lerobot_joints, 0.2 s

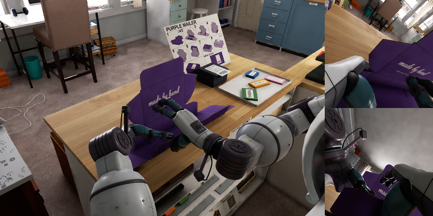R joints 50 28 -81 126 -52 -91 80, 570 42 125, 81 -3 -58, 58 -3 81, 119, tips 22 -17 150, 30 132 152, 6 134 153. L joints 27 27 -15 111 65 -68 58, 614 53 83, -21 -90 -39, -92 4 40, 119, tips 22 21 147, 30 -139 148, 7 -141 149. Torso joints 532. Base. Camera 99 492 652, 61 -56 -57, -68 -74 0
{"right_j1.pos": 49.6, "right_j2.pos": 28.4, "right_j3.pos": -81.3, "right_j4.pos": 125.8, "right_j5.pos": -52.5, "right_j6.pos": -90.6, "right_j7.pos": 79.9, "right_grip.pos": 100, "right_thumb_x.pos": 22.4, "right_thumb_y.pos": -16.6, "right_thumb_z.pos": 150.3, "right_index_x.pos": 29.9, "right_index_y.pos": 132.4, "right_index_z.pos": 152.1, "right_middle_x.pos": 5.9, "right_middle_y.pos": 133.5, "right_middle_z.pos": 152.6, "left_j1.pos": 27.0, "left_j2.pos": 26.8, "left_j3.pos": -14.8, "left_j4.pos": 111.2, "left_j5.pos": 65.5, "left_j6.pos": -67.8, "left_j7.pos": 58.0, "left_grip.pos": 100, "left_thumb_x.pos": 21.8, "left_thumb_y.pos": 21.0, "left_thumb_z.pos": 147.4, "left_index_x.pos": 29.9, "left_index_y.pos": -138.5, "left_index_z.pos": 148.5, "left_middle_x.pos": 6.8, "left_middle_y.pos": -141.1, "left_middle_z.pos": 148.6, "t1.pos": 532.3, "forward.pos": 0.0, "left.pos": 0.0, "turn_left.pos": 0.0}

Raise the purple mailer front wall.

{"right_j1.pos": 50.6, "right_j2.pos": 28.7, "right_j3.pos": -81.3, "right_j4.pos": 123.5, "right_j5.pos": -51.8, "right_j6.pos": -89.1, "right_j7.pos": 81.9, "right_grip.pos": 100, "right_thumb_x.pos": 22.2, "right_thumb_y.pos": -15.1, "right_thumb_z.pos": 150.6, "right_index_x.pos": 29.9, "right_index_y.pos": 132.6, "right_index_z.pos": 152.1, "right_middle_x.pos": 5.9, "right_middle_y.pos": 132.9, "right_middle_z.pos": 152.4, "left_j1.pos": 24.1, "left_j2.pos": 26.6, "left_j3.pos": -14.3, "left_j4.pos": 113.3, "left_j5.pos": 64.9, "left_j6.pos": -64.9, "left_j7.pos": 55.4, "left_grip.pos": 100, "left_thumb_x.pos": 25.8, "left_thumb_y.pos": 32.6, "left_thumb_z.pos": 141.4, "left_index_x.pos": 29.9, "left_index_y.pos": -151.6, "left_index_z.pos": 138.4, "left_middle_x.pos": 5.6, "left_middle_y.pos": -148.0, "left_middle_z.pos": 141.1, "t1.pos": 532.4, "forward.pos": 0.1, "left.pos": -0.1, "turn_left.pos": 0.0}
